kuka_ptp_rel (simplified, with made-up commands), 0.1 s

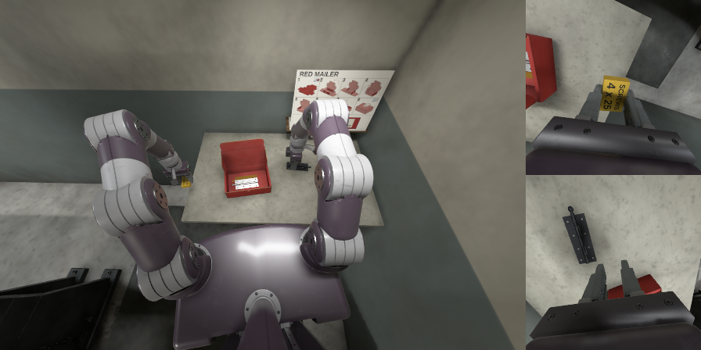R joints 6 42 32 75 -1 35 -82, 477 -241 117, -6 1 -100, -97 22 6, 29. L joints 15 41 23 89 1 27 -16, 454 288 134, -1 0 -100, 0 100 0, 40. Torso joints 799. Base. Camera 0 -22 861, 51 -7 -86, -14 -99 -1

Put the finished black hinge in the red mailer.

R: PTP_REL {A1 1.93, A2 3.00, A3 -1.98, A4 -3.70, A5 0.34, A6 1.78, A7 -1.19}
L: GRIP(30.6)
